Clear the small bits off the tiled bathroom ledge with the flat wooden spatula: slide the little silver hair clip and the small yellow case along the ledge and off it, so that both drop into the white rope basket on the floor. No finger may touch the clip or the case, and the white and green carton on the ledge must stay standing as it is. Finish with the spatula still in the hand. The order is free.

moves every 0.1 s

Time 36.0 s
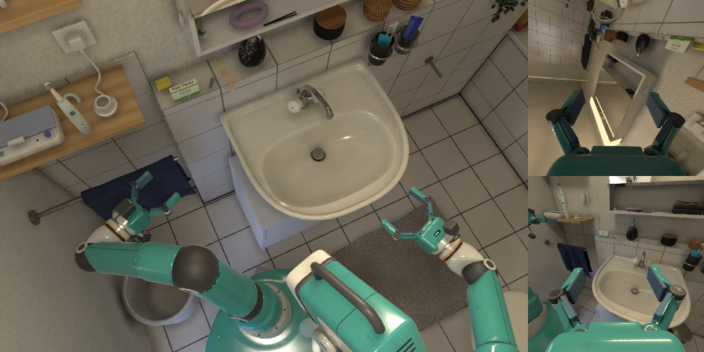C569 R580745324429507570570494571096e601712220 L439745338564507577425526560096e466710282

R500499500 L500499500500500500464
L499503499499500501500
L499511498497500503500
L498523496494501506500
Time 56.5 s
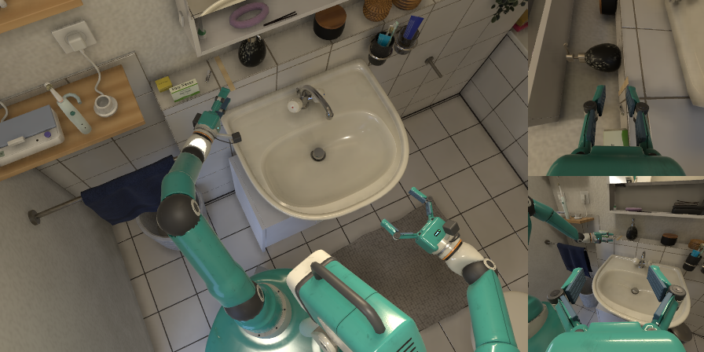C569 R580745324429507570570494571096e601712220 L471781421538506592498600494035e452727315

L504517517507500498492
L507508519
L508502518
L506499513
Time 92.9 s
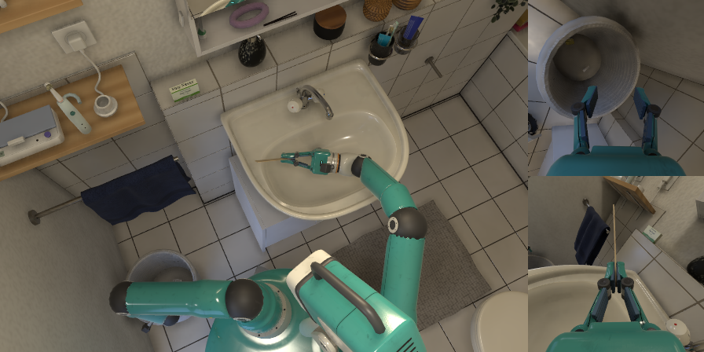C569 R517799378401503513509441580001e589756314 L394925285456584532431446548060e403806275

hold
hold
hold
hold
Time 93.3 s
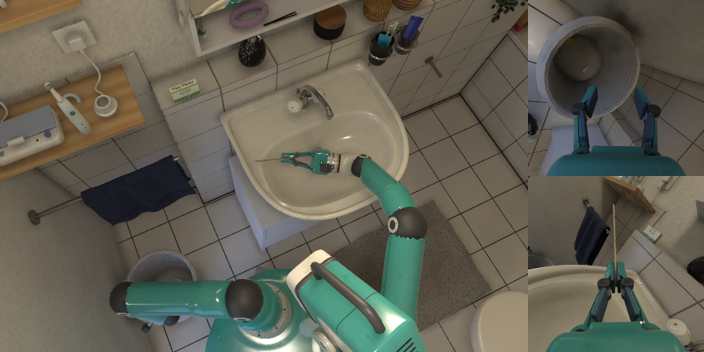C569 R517799378401503513509441580001e589756314 L394925285456584532432446548060e403806275

hold
hold
hold
hold
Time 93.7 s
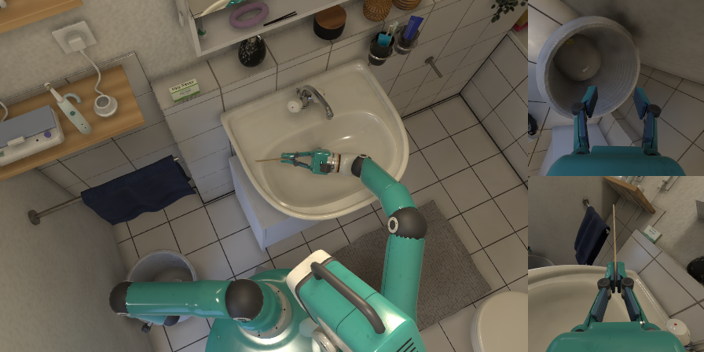C569 R517799378401503513509441580001e589756314 L394925285456584532432446548060e403806275

done
